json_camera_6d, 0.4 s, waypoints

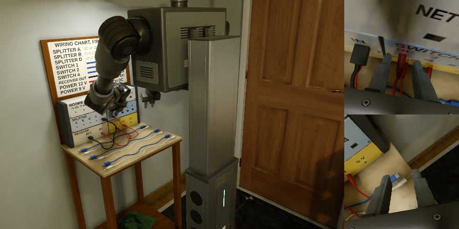R -145 -55 1603, -18 59 79, 93 -15 33, 32. L -355 3 1546, -38 64 66, 70 -27 66, 32. Base. Camera 656, -3 -94 -35
{"right": {"position": [-0.145, -0.055, 1.603], "rotation": [-0.311, -0.795, 0.520, 0.933, -0.152, 0.326], "gripper": 0.032}, "left": {"position": [-0.355, 0.003, 1.546], "rotation": [-0.605, -0.717, 0.345, 0.697, -0.269, 0.664], "gripper": 0.032}, "base": [0.000, 0.000, 0.000]}

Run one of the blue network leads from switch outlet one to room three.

{"right": {"position": [-0.169, -0.046, 1.593], "rotation": [-0.111, -0.819, 0.563, 0.993, -0.068, 0.098], "gripper": 0.032}, "left": {"position": [-0.317, -0.025, 1.485], "rotation": [-0.661, -0.694, 0.286, 0.621, -0.292, 0.727], "gripper": 0.032}, "base": [0.000, 0.000, 0.000]}
